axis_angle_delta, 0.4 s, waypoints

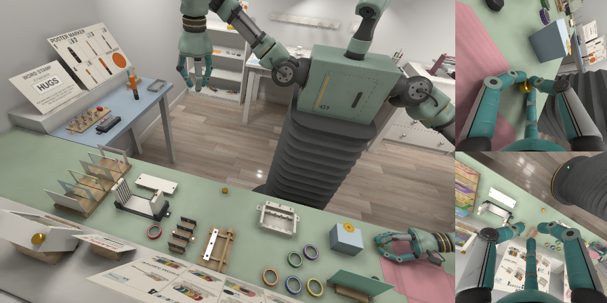R 322 -467 440, 0 0 -100, 0 100 0, 26, tips 0 -21 147, 18 10 146, -18 10 146. L 412 250 24, 9 -88 -47, 5 -46 89, 13, tips 0 4 144, 16 -8 146, -19 -10 146. Base. Camera 893 -221 742, -71 -16 -68, -28 96 6

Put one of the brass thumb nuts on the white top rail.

right position: 0.0 0.0 0.0; rotation: 0.61 0.79 -0.01 0.1; gripper: 2.6; thumb: 0.0 0.0 -0.1; index: 0.0 0.0 0.0; middle: 0.0 0.0 0.0
left position: 0.0 -0.1 -0.4; gripper: 0.0; thumb: 0.0 -0.4 -0.2; index: -1.2 0.2 -0.5; middle: 1.2 0.4 -0.5
base: 0.0 0.0 0.0
